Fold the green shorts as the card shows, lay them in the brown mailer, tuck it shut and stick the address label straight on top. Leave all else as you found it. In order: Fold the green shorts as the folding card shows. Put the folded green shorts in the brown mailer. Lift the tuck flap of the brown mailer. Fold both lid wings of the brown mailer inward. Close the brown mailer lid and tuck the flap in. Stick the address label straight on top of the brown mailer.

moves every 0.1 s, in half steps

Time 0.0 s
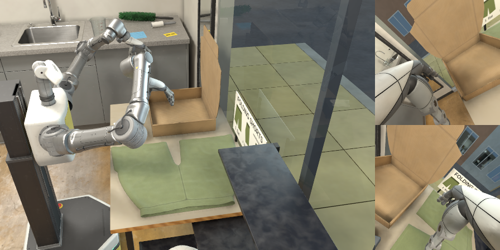C535 R460720613500600500598500522104t509490633i525612635m507613635r489613631e439700526 L427719728500600500402500478104t509510633i525388635m506387635r489387631e342718765

R499498497 L499498497
B500497500
B499489500
B499477500
R498500490 B498465501
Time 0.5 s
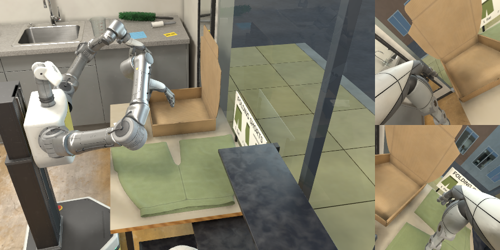C535 R461719607500600499598500522104t509490633i525612635m507613635r489613631e439700521 L428720722500600499402500478104t509510633i525388635m506387635r489387631e343718760

L499494488 B498455501
B498447501
B497441500
B497436501
B497433501
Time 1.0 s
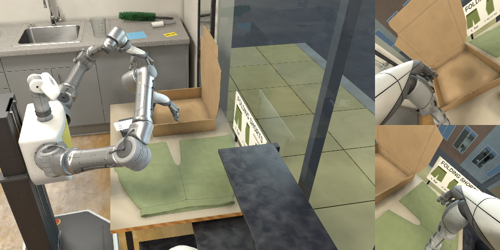C535 R466720580500600500597500522104t509490633i525612635m507613635r489613631e445700493 L433719696500600500402500478104t509510633i525388635m506387635r489387631e348718732

B497432501
B497434500
B497438500
B497443501
B497450501
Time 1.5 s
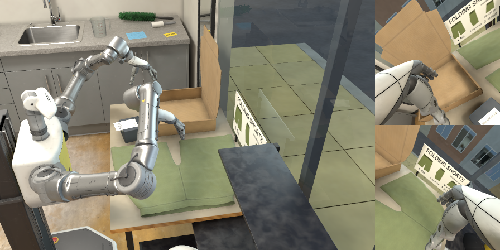C535 R473720544500600500597500523104t509490633i525612635m507613635r489613631e451700461 L439719659500600500403500478104t509510633i525388635m506387635r489387631e353718699

B498460501
B499471500
B499482500
hold
hold
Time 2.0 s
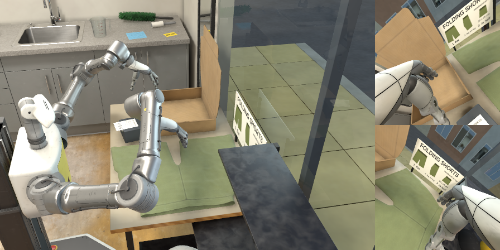C535 R475720533500600500597500523104t509490633i525612635m507613635r489613631e454700447 L441719648500600500403500478104t509510633i525388635m506387635r489387631e355718685

hold
hold
hold
hold
R497498496
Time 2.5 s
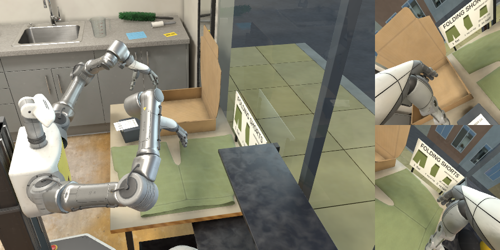C535 R475720534500600500597500523104t509490633i525612635m507613635r489613631e454700447 L441719649500600500403500478104t509510633i525388635m506387635r489387631e355718686

hold
hold
hold
R499500497 L500498496
R507504495t501503501i500497501m500496500r500496500 L507502481t501496501i500504501m500504500r500504500
R519510494500502500500t501507501i500493501m500493500r500493500e496498494 L519508467t501493501i500507501m500507500r500507500
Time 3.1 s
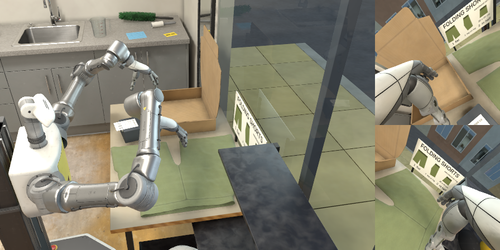C535 R475720534500600500597500523104t509490633i525612635m507612635r489612631e454700447 L441719648500600500403500478104t509509633i525389635m506388635r489388631e357719686

R530518493500504500500t502510500i500490500m500490500r500490500e493494488 L532514449500502500500t502490500i500510500m500510500r500510500
R538522490500504500500t502511500i500490499m500489500r500490500e496502489 L542518436500504500500t502490500i500510500m500511500r500511500
R541526489501504498500t502509499i500491499m500489500r500489500 L547520432t502490500i500510500m500511500r500511500e570500481
R542528492501504498500t501509500i500491500m500489500r500489500 L549522433t502490500i500510500m500511500r500511500e563496480
R540528491501504498500t502509500i500490500m500489500r500489500 L548522439501502498500t502490500i500510500m500511500r500511500e564504478
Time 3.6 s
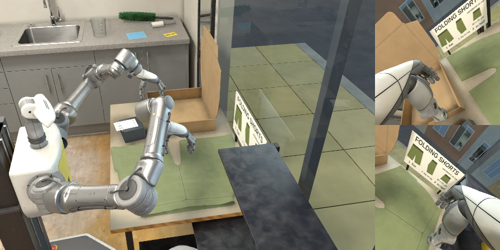C535 R485726533500600499598500519073t511506634i525596635m506595635r489596631e453702445 L453725633499600500402499479072t511493634i525405636m506405635r489404631e373720682

R539526493502504501500t501505500i500494500m500495500r500495500 L550524444501504498500t502491500i500509500m500505500r500505500
R539528493500506500500t501504500i500495500m500495500r500495500 L551526447t501496500i500503500m500505500r500505500
R538530494501504498500t501504500i500496500m500496500r500496500 L552526452498502499500t501497500i500503500m500504500r500503500
R538530494501504498500t500501500i500499500m500499500 L552528458498502499500t500492499i500505499r500503500
R538528494501504498500t501511500i500494500m500497500 L552528463501504498500t500501500i500501500m500501500r500501500
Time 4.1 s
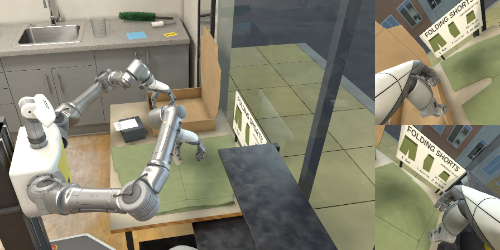C535 R496734531500600500599500515057t513514634i525587635m506587635r489587631e455707445 L467732620499600500402499481054t513484634i525414636m506414635r489413631e390724675

R538530496501506498500t500501500i500499500m500499500 L552528467t500497500i500503500m500502500r500501500
R536530495t500504500i500497500m500498500 L551528474t500502500i500499500m500501500
R536530495500504500500t500497500i500501500m501500500 L552530481m501500500
R536532495500504500500m500501500 L553532484m500499500
R536532500501504498500m500501500 L555534487i500499500
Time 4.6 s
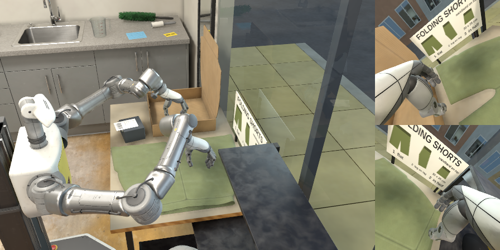C535 R507743530499600500599501511053t513516634i525585635m507586635r489586631e457711446 L482740614499600500402499483052t513483634i525415635m507415635r489414631e402729668

R534532499501504498500 L559536489
R534532499501506498500 L563536491499502497500
R534532499501506498500m500499500 L564536491
R534532499500506500500 L566538497
R531534500500504500500 L566538497
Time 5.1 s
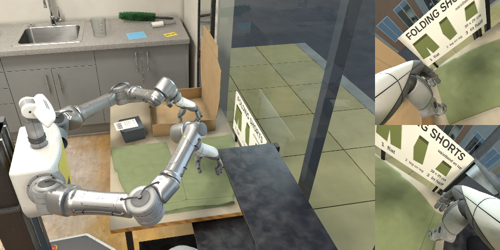C535 R517752530499600500600500507053t513516634i525585635m507586635r489586631e459716448 L499751612499600500401499484053t513484634i525415635m506414635r489414631e411735660

R531536500501504498500 L567538500e537530460
R531536500501504498500 L566538501501500498500
R531536500500504500500 L565540503
R531536500498506499500 L564540507
R530536502499506497500 L563538508
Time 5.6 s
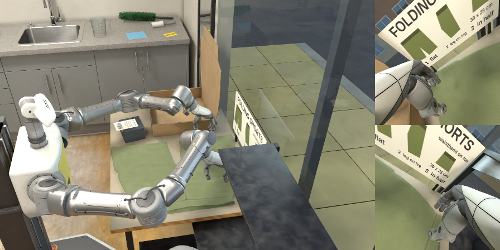C535 R526762530499600500600501502053t513516634i525585635m507585635r489586631e461721452 L517762612499600500401499484053t513484634i525414635m506414635r489414631e419740651

R530536503501504498500 L562538510
R530538502501504498500 L561538512
R529540501500506500500 L558538513
R525536503 L552536512
R500498500500500500500 L494496499500500500500
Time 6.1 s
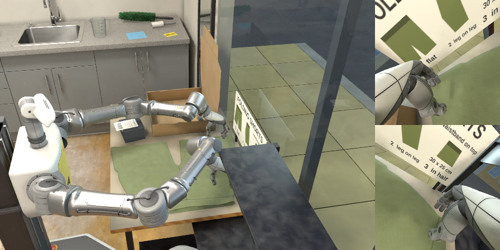C535 R532770531500600500600500499053t513516634i525585635m507585635r489586631e462725455 L533772615499600500401499484053t513484634i525414635m506414635r489414631e426743639

L471480495
hold
R501500503
R502502501
hold
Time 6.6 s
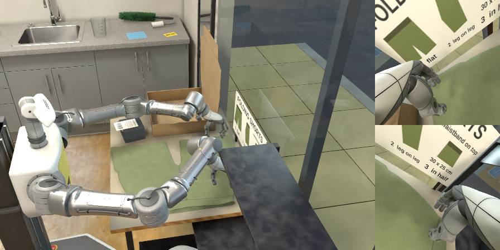C535 R532770531500600500600500499053t513516634i525585635m507585635r489586631e462725456 L530770614499600500401499484053t513484634i525414635m506414635r489414631e425743642

R497498501498502499500
R498498504494504499500
R496496507487506498500
R496494509485508499500
R496494509483508498500
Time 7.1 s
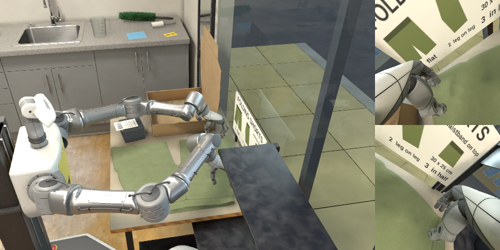C535 R532770532500600493600500495053t513516634i525585635m507585635r489586631e463723460 L530770615499600500401499484053t513484634i525414635m506414635r489414631e425743642

R496496507483508498500
R496500505483510498500
R497500505483510498500
R499504506481508497500
R502504505481508497500
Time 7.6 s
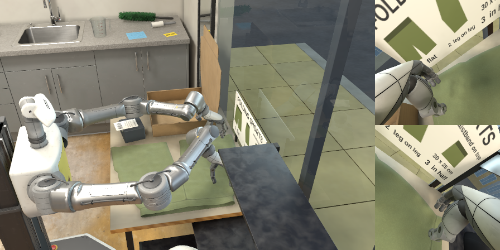C535 R532770533500597477599497487053t513516634i525585635m507585635r489586631e464720470 L530770615499600500401499484053t513484634i525414635m506414635r489414631e425743642

R503506504483508498500
R503506504485508499500
R503506504489506499500
R501502503492504498500
R498502499
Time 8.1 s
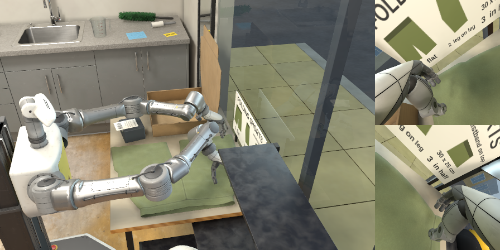C535 R533772534499594466598494482053t513516634i525585635m507585635r489586631e465720479 L530770615499600500401499484053t513484634i525414635m506414635r489414631e425743642

hold
hold
R498498499
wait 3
R496496498
hold
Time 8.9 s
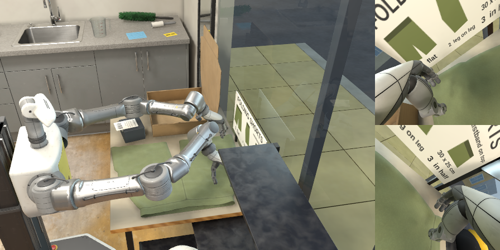C535 R533772534500594465598493482053t513516634i525585635m507585635r489586631e465719479 L530770615499600500401499484053t513484634i525414635m506414635r489414631e425743642

hold
R496498498
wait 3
Re501504507 Le503496495
Re501502507 Le501492494
R497500501e504498506 Le502494496
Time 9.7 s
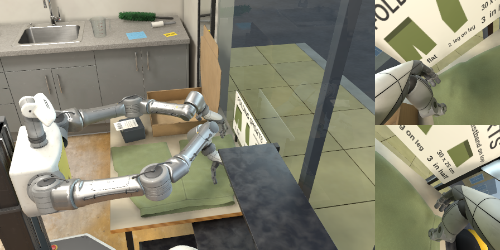C535 R533772533500594465598493482053t513516634i525585635m507585635r489586631e465719479 L530770615499600500401499484053t513484634i525414635m506414635r489414631e425742642

Re504496506 L498500499e501494494
L498502499e501494494
Re501492507 Le500490496
Re501490507 Le500488496
Re504488506 Le500486496
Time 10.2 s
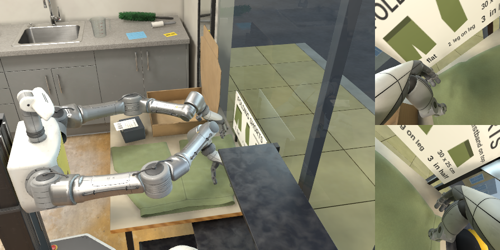C535 R533772534500594465598493482053t513516634i525585635m507585635r489586631e465716479 L530770615499600500401499484053t513484634i525414635m506414635r489414631e424739643

Re504488506 Le501486494
Re503486508 Le499484493
Re503486508 Le499482493
Re503484508 Le499482493
Re500486509 Le499484493
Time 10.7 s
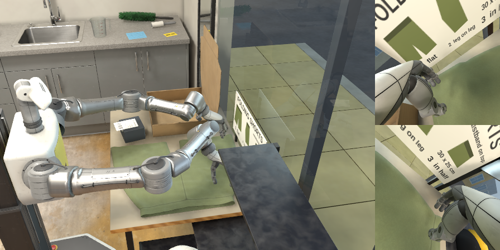C535 R533772534500594465598494482053t513516634i525585635m507585635r489586631e466711480 L530770615499600500401499484053t513484634i525414635m506414635r489414631e423734643

Re500488509 Le500484491
R498498499e500486509 Le500482491
Re500486509 Le500482491
Re500490509 Le500484491
Re499490511 Le501484489
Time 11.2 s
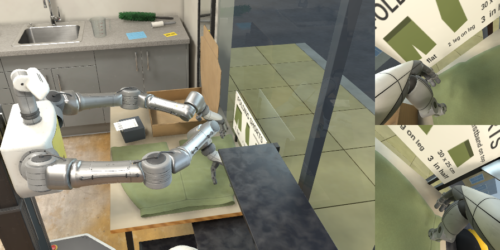C535 R533772534500594465598494482053t513516634i525585635m507585635r489586631e466706480 L530770615499600500401499484053t513484634i525414635m506414635r489414631e422730642

Re499488511 Le501484489
Re499488511 Le501484489
Re499490511 Le502484487
Re499490511 Le500482487
Re498488513 Le500480487
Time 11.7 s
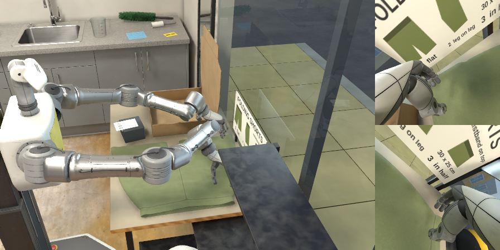C535 R533772534500594465598494482053t513516634i525585635m507585635r489586631e466702482 L530770615499600500401499484053t513484634i525414635m506414635r489414631e421725641

Re498488513 Le500480487
Re498488513 Le501480485
R498496499e497488514 L496496498e501480485
Re496490513 Le503482486
Re497494512 Le503486486
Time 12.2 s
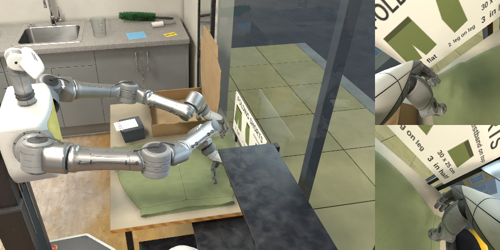C535 R533772534500594465598494482053t513516634i525585635m507585635r489586631e465698483 L530770615499600500401499484053t513484634i525414635m506414635r489414631e420720640

Re497496510 Le503490488
Re497496510 Le503492488
R496496498
hold
hold
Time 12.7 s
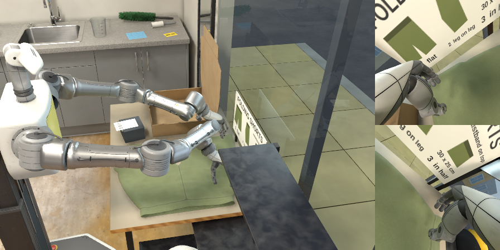C535 R533772534500594465598493482053t513516634i525585635m507585635r489586631e465696484 L530770615499600500401499484053t513484634i525414635m506414635r489414631e420718639

hold
R503500499 L505498503501500498500
R507504499 L512502503
R511510501 L520508505500500496500
R513514500 L524514505501500494500
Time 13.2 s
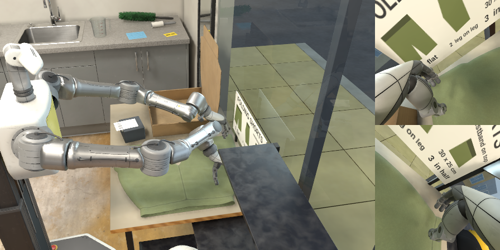C535 R535774534500594465598494482053t513516634i525585635m507585635r489586631e465697486 L534772616501600500401501484053t513484634i525414635m506414635r489414631e421718637

R511516501 L522518506501500494500
R508516502 L519520503
R504516500 L512522503
R503514499 L508520502501498498500
R500512500 L504516502
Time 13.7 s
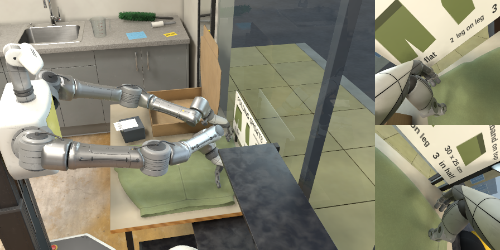C535 R537779534499594465598494482053t513516634i525585635m507585635r489586631e464700489 L538778617503600501401503483053t513484634i525414635m506414635r489414631e424720630

R498508499 L501510498501500498500
hold
L496500498
hold
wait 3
L494496499
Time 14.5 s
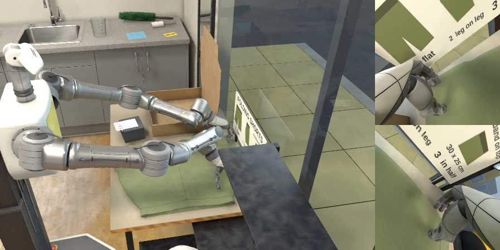C535 R538780534500594465598493482053t513516634i525585635m507585635r489586631e464701489 L539780617503600501401504483053t513484634i525414635m506414635r489414631e424721629

L492494498
L495494497
hold
hold
hold
hold
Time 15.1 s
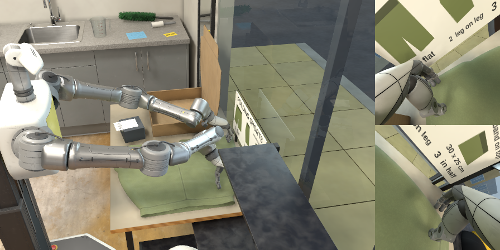C535 R538780534500594465598493482053t513516634i525585635m507585635r489586631e464701489 L539779617503600501401504483053t513484634i525414635m506414635r489414631e424721629

R497502501 L496500500
R498504499 L496502500
R496506498 L496504498
R496504498 L496504498
R496504498
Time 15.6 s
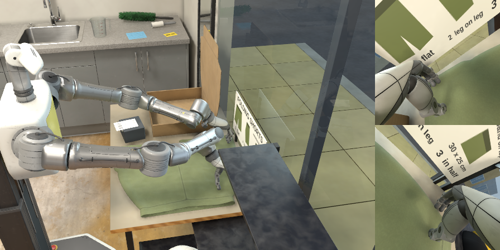C535 R537781534500594465598494482053t513516634i525585635m507585635r489586631e463702490 L539781617503600501401503483053t513484634i525414635m506414635r489414631e424721629

R498504499
R498504499
R496504498 L496500500
R496506498 L496502498
L496502498
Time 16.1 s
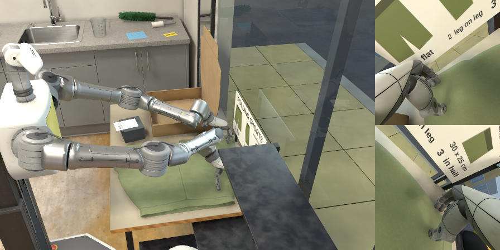C535 R537782534499594465598494482053t513516634i525585635m507585635r489586631e463703491 L538781617504600501401504483053t513484634i525414635m506414635r489414631e424722628

hold
Rt500500501 L498500499
L498500499
hold
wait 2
L496500498
